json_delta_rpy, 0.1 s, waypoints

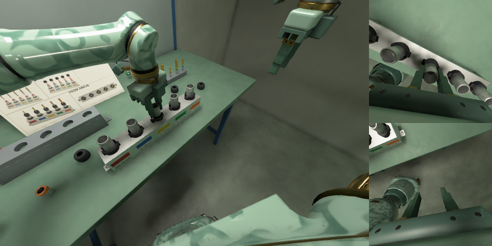R 434 -388 251, 0 0 -100, 36 -93 0, 49. L 513 -27 118, 0 0 -100, 65 -76 0, 31. Base. Camera 195 -25 421, 59 -20 -78, -32 -95 0

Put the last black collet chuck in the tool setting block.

{"right": {"position": {"x": 0.0, "y": 0.1, "z": 0.0}, "rotation": {"roll": -0.1, "pitch": -0.1, "yaw": 0.2}}, "left": {"position": {"x": 0.0, "y": 0.0, "z": -8.0}, "rotation": {"roll": 0.3, "pitch": 0.1, "yaw": 0.5}, "grip": 0.19}}
